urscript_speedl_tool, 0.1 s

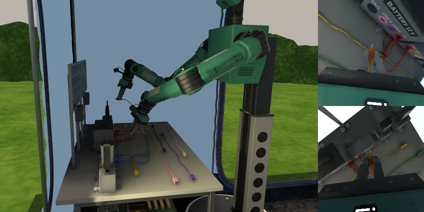R -239 268 1572, -37 92 9, 23 0 97, 13. L -140 423 1376, -44 89 10, -54 -35 76, 13. Base. Camera 509, 0 20 98, 100 -2 0

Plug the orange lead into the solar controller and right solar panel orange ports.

speedl(in_tool([0.119, 0.056, 0.025, 0.23, 0.03, -0.53]), a=5) # right
rq_move(255) # right
speedl(in_tool([-0.087, 0.218, 0.064, -0.35, -0.14, 0.52]), a=5) # left
rq_move(255) # left
set_base([0.000, 0.000, 0.00])
